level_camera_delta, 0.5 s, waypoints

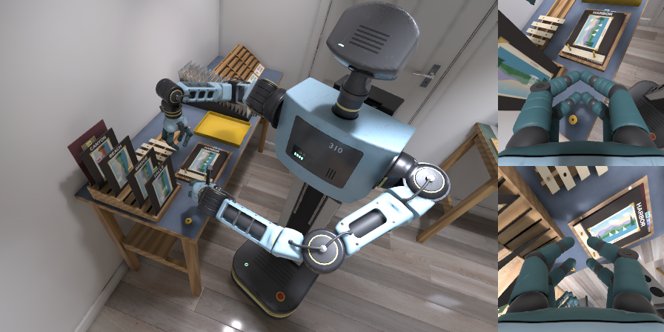R -201 681 719, 2 100 0, 74 -1 67, 16, tips 19 -16 131, 19 16 131, -19 16 131, -19 -16 131. L -94 728 547, -26 66 71, 96 23 14, 0, tips 19 6 130, 19 -8 130, -19 -6 131, -19 7 131. Base. Camera 1667, 8 73 67, 99 -11 0

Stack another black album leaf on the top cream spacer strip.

R470442422502585498501t500500500i500500500m500500500r500500501 L500500499t500499500i500503499m500504498r500496498 B500500500
